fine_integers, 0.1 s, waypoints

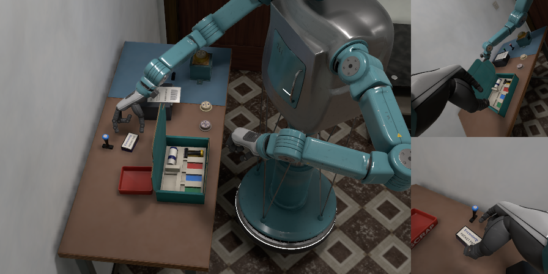R 642 -115 908, 18 47 -87, 91 -42 -4, 47, tips 16 4 124, 16 89 125, 6 44 75. L 418 255 1103, 14 -22 -97, -49 83 -26, 11, tips 15 -28 124, 15 -66 126, 6 -44 74. Base. Camera 834 1005 2213, -25 -58 -77, -92 39 0
64224,-11516,90758,-23424,-14742,-5969,4687,1550,448,12434,1567,8889,12519,636,4381,7453,41817,25491,110290,-8008,29361,-3855,1119,1496,-2845,12446,1509,-6574,12595,610,-4354,7403,0,0,0

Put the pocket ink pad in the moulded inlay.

64203,-11525,90793,-23463,-14649,-6042,4686,1541,416,12432,1571,8910,12518,637,4384,7462,41815,25512,110304,-7986,29333,-3925,1054,1483,-2858,12445,1495,-6555,12590,600,-4372,7413,8,-38,-1
